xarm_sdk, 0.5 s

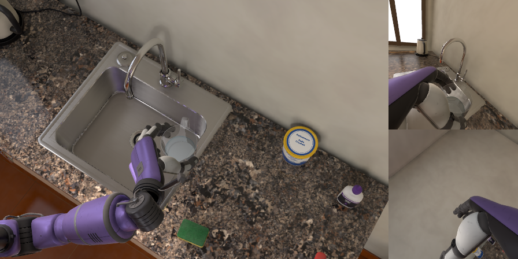R 669 -42 1530, -6 100 3, 97 5 24, 168, tips 26 -19 216, 37 182 218, 7 183 219, -22 184 213, -49 181 180. L 699 627 1056, 64 33 -70, 46 -89 -1, 105, tips 27 -15 218, 41 -146 219, 11 -147 219, -18 -75 98, -39 -73 89. Camera 659 24 2668, 6 37 -93, 98 -21 -2
right.set_servo_cartesian([668.8, -42.3, 1530.0, 82.0, -75.7, -168.6])
right.set_gripper_position(850)
right.move_thumb(26.2, -18.5, 216.2)
right.move_index(36.8, 182.4, 218.3)
right.move_middle(7.0, 183.1, 219.3)
right.move_ring(-21.9, 183.8, 212.8)
right.move_little(-49.1, 180.7, 180.0)
left.set_servo_cartesian([698.9, 627.0, 1055.7, -179.3, -45.9, 26.6])
left.set_gripper_position(529)
left.move_thumb(26.8, -15.5, 217.7)
left.move_index(41.2, -145.8, 219.5)
left.move_middle(10.5, -146.6, 219.0)
left.move_ring(-18.0, -75.3, 97.8)
left.move_little(-39.1, -73.5, 88.7)

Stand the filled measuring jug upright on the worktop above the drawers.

right.set_servo_cartesian([668.4, -42.2, 1530.1, 82.0, -75.7, -168.5])
right.move_thumb(26.1, -18.5, 216.2)
right.move_middle(6.9, 183.1, 219.3)
right.move_ring(-22.0, 183.8, 212.8)
left.set_servo_cartesian([798.4, 567.4, 1061.2, -180.1, -46.1, 26.2])
left.set_gripper_position(454)
left.move_thumb(29.4, -41.2, 215.7)
left.move_index(41.0, -135.4, 218.5)
left.move_middle(10.5, -131.9, 216.7)
left.move_ring(-17.6, -75.2, 98.1)
left.move_little(-37.8, -72.6, 88.8)
